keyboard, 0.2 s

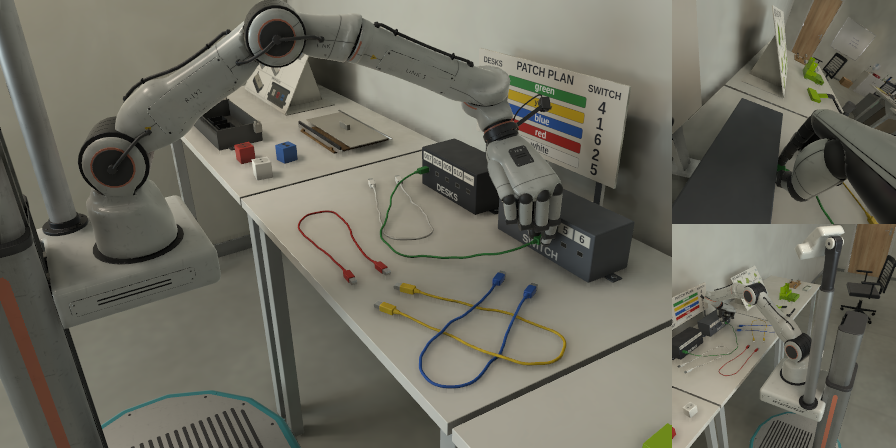R 351 599 1047, 16 99 2, 23 -2 -97, 0, tips 16 52 175, 23 80 178, 9 64 88, -14 61 79, -31 59 72. Base. Camera 663, -3 47 88, 100 7 0

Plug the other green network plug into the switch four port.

> d1 r1
